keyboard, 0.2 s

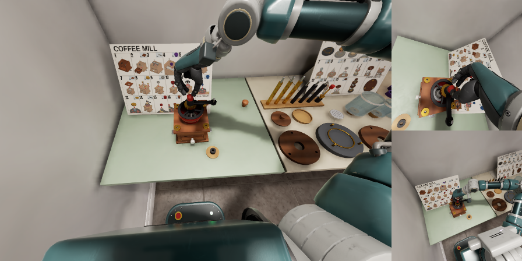R -21 281 331, 0 100 -1, -90 0 44, 14, tips 15 32 124, 24 62 125, 6 61 125, -10 40 66, -21 39 60. Base. Camera 518, 0 84 54, 100 0 0

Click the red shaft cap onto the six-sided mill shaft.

> x14 thumb 3 18 -8 index -2 -5 -3 middle 0 -5 -4 ring 0 0 -2 little 0 1 -2
